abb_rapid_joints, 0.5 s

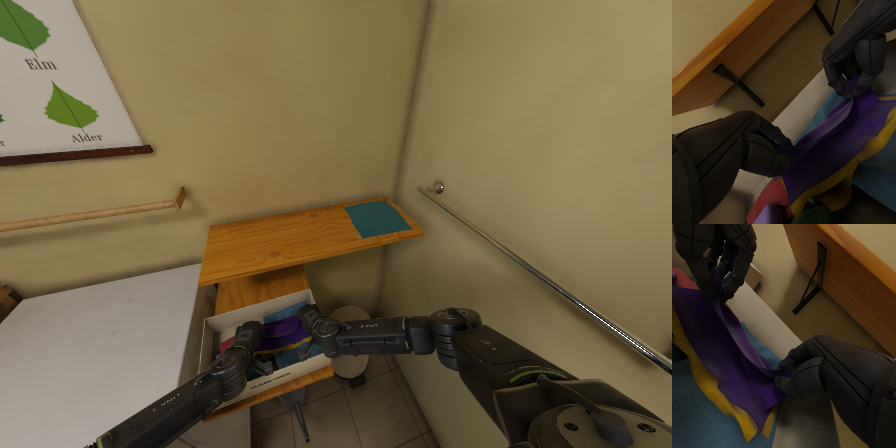R joints 43 29 -87 81 -19 -40 91, 564 -71 52, 35 9 -93, 90 24 36, 0, tips 14 39 102, 19 48 105, 4 43 106, -10 40 102, -23 42 92. L joints 40 31 -81 87 -16 -42 84, 553 67 71, 35 -10 -93, -90 24 -36, 0, tips 14 -38 103, 20 -46 106, 4 -43 104, -10 -39 101, -23 -42 92. Torso joints 804. Base. Head -20 35. Camera 137 -30 751, 76 -28 -58, -34 -94 0
T_ROB_R: MoveAbsJ [43.1,28.8,-86.6,80.5,-18.9,-39.6,90.8], vmax, fine, tool0;
T_ROB_R: g_MoveTo 0.0;
T_ROB_R: Set_thumb [13.6,39.2,102.0];
T_ROB_R: Set_index [18.6,47.9,104.8];
T_ROB_R: Set_middle [4.2,42.6,105.7];
T_ROB_R: Set_ring [-10.1,40.2,102.2];
T_ROB_R: Set_little [-23.2,41.6,91.9];
T_ROB_L: MoveAbsJ [40.0,30.8,-81.1,87.0,-16.0,-42.4,83.7], vmax, fine, tool0;
T_ROB_L: g_MoveTo 0.0;
T_ROB_L: Set_thumb [13.8,-37.5,102.8];
T_ROB_L: Set_index [20.0,-45.6,105.6];
T_ROB_L: Set_middle [3.7,-42.8,103.8];
T_ROB_L: Set_ring [-10.0,-39.1,101.2];
T_ROB_L: Set_little [-22.9,-41.7,91.9];
Set_torso [804.4];
Set_base [0.0,0.0,0.0];
Set_head [-20.1,35.5];

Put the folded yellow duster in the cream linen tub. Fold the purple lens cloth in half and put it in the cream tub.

T_ROB_R: MoveAbsJ [41.6,28.1,-85.9,78.9,-21.7,-38.7,92.4], vmax, fine, tool0;
T_ROB_R: Set_thumb [15.1,52.5,95.2];
T_ROB_R: Set_index [17.4,38.9,101.0];
T_ROB_R: Set_middle [3.7,35.8,102.5];
T_ROB_R: Set_ring [-10.1,40.0,102.1];
T_ROB_R: Set_little [-23.1,41.6,91.9];
T_ROB_L: MoveAbsJ [38.9,30.4,-80.8,86.2,-17.8,-41.8,84.7], vmax, fine, tool0;
T_ROB_L: Set_thumb [15.3,-53.7,94.8];
T_ROB_L: Set_index [16.8,-31.8,99.6];
T_ROB_L: Set_middle [3.9,-41.0,102.6];
T_ROB_L: Set_ring [-10.2,-38.6,100.6];
Set_base [-0.1,0.0,0.0];
